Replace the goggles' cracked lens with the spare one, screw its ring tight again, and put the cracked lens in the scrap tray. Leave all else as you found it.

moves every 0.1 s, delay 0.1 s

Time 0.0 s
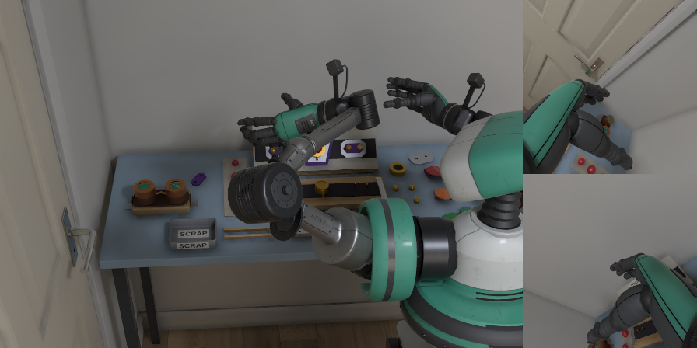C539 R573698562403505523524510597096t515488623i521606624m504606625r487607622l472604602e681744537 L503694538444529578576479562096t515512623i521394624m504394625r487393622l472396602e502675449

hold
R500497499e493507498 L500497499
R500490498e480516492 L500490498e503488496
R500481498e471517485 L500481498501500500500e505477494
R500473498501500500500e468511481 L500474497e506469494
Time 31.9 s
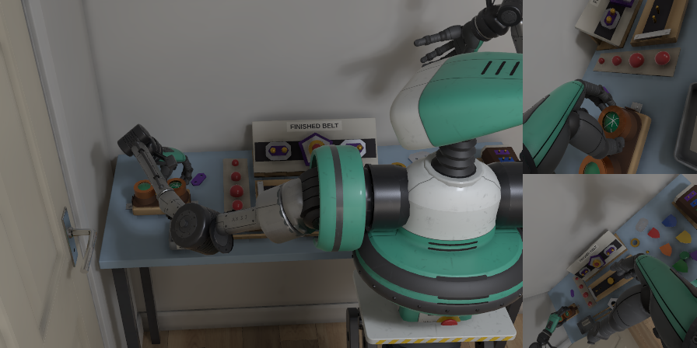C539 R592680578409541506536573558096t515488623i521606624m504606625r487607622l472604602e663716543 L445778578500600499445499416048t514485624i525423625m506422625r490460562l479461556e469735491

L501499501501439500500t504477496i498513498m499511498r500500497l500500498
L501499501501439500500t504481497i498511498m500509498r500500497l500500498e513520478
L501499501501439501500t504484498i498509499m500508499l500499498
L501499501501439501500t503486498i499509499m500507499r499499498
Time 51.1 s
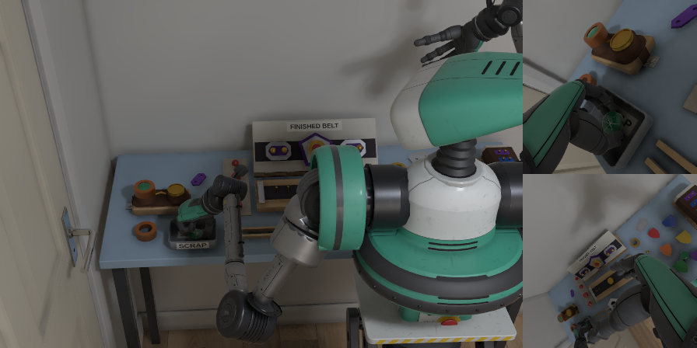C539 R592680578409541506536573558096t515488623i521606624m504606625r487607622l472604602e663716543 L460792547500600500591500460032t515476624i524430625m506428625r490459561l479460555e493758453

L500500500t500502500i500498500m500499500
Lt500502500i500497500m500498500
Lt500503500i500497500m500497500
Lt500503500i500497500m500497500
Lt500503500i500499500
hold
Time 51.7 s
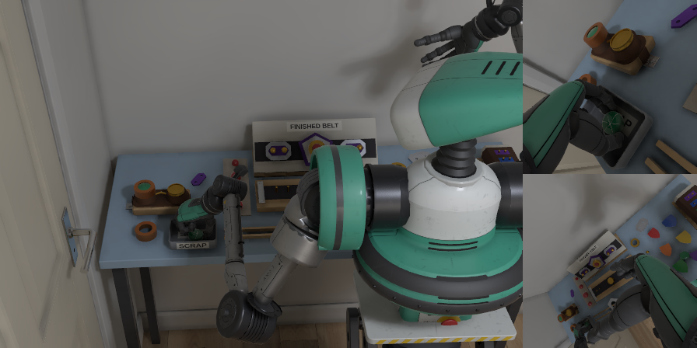C539 R592680578409541506536573558096t515488623i521606624m504606625r487607622l472604602e663716543 L460792547500600500591500460041t515480624i524425625m507424626r490459561l479461555e493758453

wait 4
L500496500
L501490500
L501482500500502500500t500501500i500499500r500500502l500500502
L503475501500504500500
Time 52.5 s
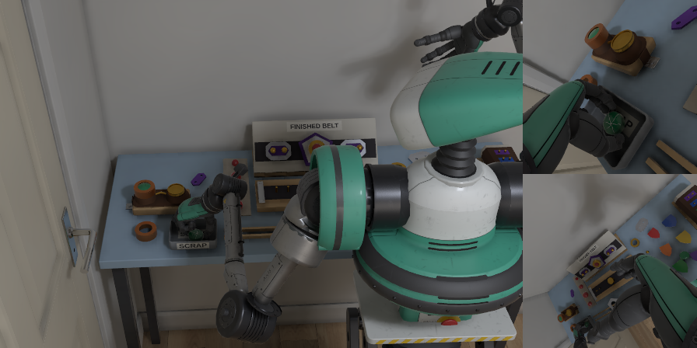C539 R592680578409541506536573558096t515488623i521606624m504606625r487607622l472604602e663716543 L461790547500600500591500460042t515481624i524425625m507423626r490459561l479461555e493758453

L511473506500506500500t500505500i500495500m500496500r500500502l500500503
L524475513500509500500t500505500i500495500r500500502
L537479519500511500500r500500502e491499516
L546482523500513500500l501500501e492500520
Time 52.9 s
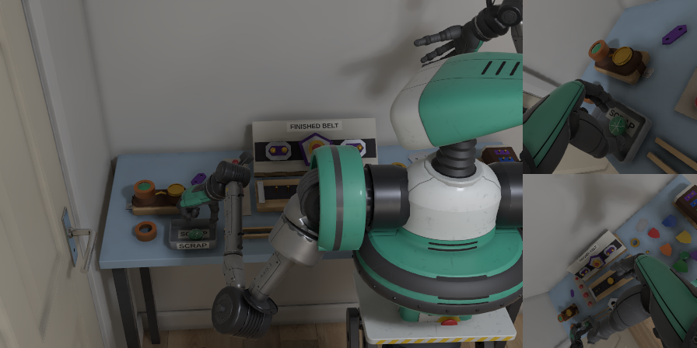C539 R592680578409541506536573558096t515488623i521606624m504606625r487607622l472604602e663716543 L467779550500600500587500450050t515486624i524421625m507420626r490459564l478461558e490757457

L551485524500514500500r500501501e494501524
L553488524500514500500r500501501
R501499500 L553490522500513499500
R503497500e505495499 L554491521500513499500
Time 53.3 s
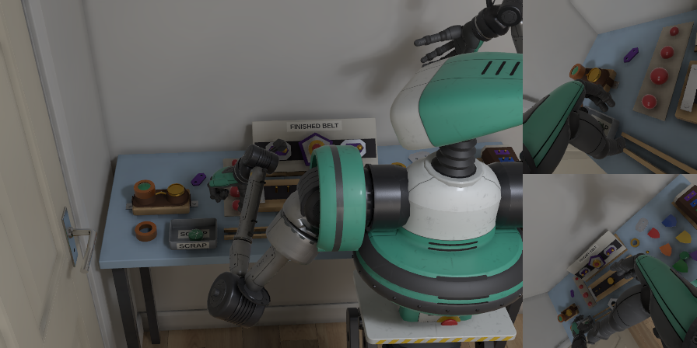C539 R592680578409541506536573558096t515488623i521606624m504606625r487607622l472604602e663716543 L485774558499600500578500437052t515487624i524420625m507420626r490460565l479461559e488758465

R506495500e511492498 L554492520500513499500
R509492500e512489498 L555493519500513500500
R512490500e513488498 L556495518500513500500
R514486500500500500500e516484497 L557495517501512499500
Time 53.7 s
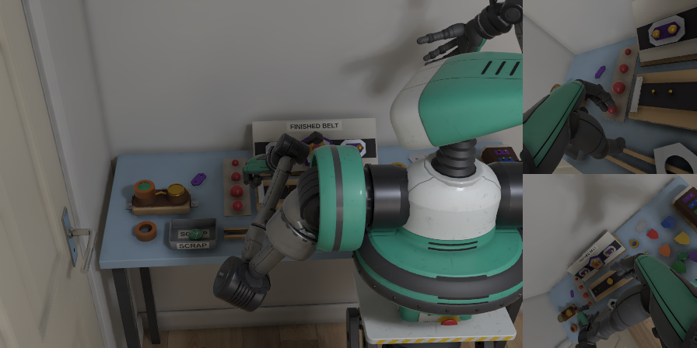C539 R594679578409541506537573558096t515488623i521606624m504606625r487607622l472604602e667714542 L506771566499600499565500424052t515487624i524420625m507420626r490460566l479461559e491760477

R515486500e519482495 L557496515500512499500
R516485500e520481493 L557495513500512499500
R515486499e518483493 L557496511500511500500
R513488500e514486494 L558497510500511499500
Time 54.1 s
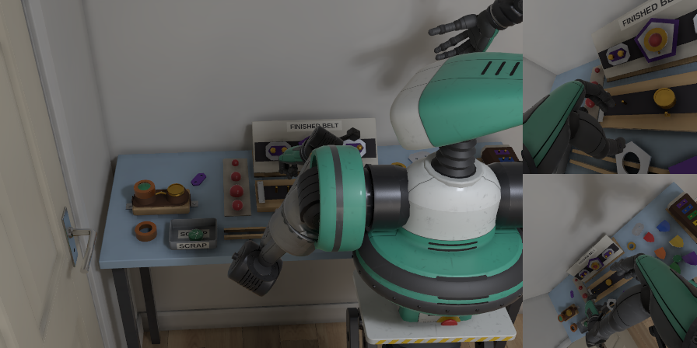C539 R600673579409541506537573558096t515488623i521606624m504606625r487607622l472604602e674707541 L529770572499600500552500414052t515487624i524420625m507420626r490460566l479461559e499762490

R510491500e509489496 L558499509500511499500
R507493500e508491496 L558498508500511499500
R504496500e507494496 L558499506501510500500
L558499504501510500500
